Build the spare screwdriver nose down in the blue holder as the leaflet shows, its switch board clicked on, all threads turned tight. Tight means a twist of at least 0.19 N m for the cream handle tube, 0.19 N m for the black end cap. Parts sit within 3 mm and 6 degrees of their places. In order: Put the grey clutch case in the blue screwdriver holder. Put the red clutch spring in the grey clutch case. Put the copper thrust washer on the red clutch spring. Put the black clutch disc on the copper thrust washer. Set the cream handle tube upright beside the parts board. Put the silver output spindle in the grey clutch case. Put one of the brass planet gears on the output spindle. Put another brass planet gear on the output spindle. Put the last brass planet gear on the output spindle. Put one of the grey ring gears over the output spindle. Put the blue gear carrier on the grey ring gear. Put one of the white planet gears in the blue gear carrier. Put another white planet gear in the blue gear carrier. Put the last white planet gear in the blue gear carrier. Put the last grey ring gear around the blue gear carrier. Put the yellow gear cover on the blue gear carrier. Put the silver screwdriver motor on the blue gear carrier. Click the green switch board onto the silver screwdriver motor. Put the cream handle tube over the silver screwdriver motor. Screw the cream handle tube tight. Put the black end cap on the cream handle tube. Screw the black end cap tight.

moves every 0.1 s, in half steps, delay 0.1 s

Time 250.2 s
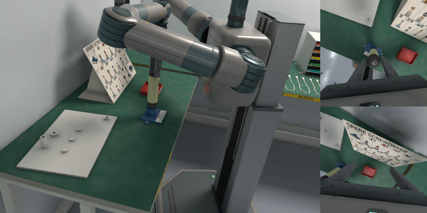C529 R460594606500600500493500600128e510553668 L507619539500600500447500585056e478547459

L504498499502352499500
L504498499502352499500
L502498499500352500500
L501498497500354500500e524444503
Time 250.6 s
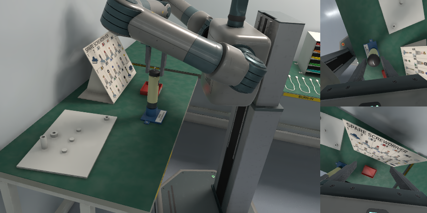C529 R460594606500600500493500600128e510553668 L507619539500600500401500515056e481538459

L504498499500354500500
L504498499502354499500
L504498499502354499500e533440506
L501498497502352499500
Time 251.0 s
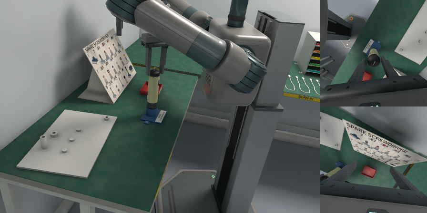C529 R460594606500600500493500600128e510553668 L507619539500600500424500435056e486528460

L501498497500354500500
L501498497500386500500
L502498499500434500500
hold
